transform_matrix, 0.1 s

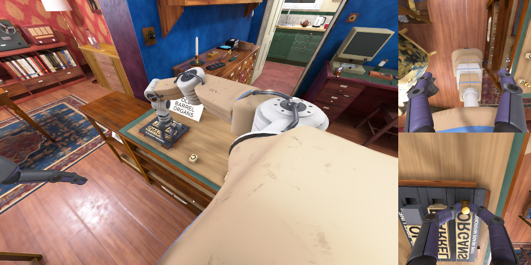R 480 -419 46, 1 0 -100, 2 100 0, 8, tips 0 -11 144, 0 13 146. L 345 32 338, 0 0 -100, 0 -100 0, 126, tips 0 75 146, 0 -74 147. Base. Head -58 45. Camera 58 -68 614, 37 -60 -71, -85 -53 0
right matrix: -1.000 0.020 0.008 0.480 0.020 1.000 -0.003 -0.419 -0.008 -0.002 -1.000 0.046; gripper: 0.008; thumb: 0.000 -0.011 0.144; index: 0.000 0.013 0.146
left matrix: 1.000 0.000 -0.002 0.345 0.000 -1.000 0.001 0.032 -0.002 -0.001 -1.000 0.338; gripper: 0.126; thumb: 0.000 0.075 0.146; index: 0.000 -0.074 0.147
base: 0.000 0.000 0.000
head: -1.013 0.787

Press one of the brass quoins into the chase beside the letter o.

right matrix: -1.000 0.019 0.002 0.479 0.019 1.000 -0.005 -0.420 -0.002 -0.005 -1.000 0.043; gripper: 0.000; thumb: 0.000 0.011 0.133; index: 0.000 -0.021 0.127
left matrix: 1.000 0.000 -0.002 0.346 0.000 -1.000 0.003 0.031 -0.002 -0.003 -1.000 0.338
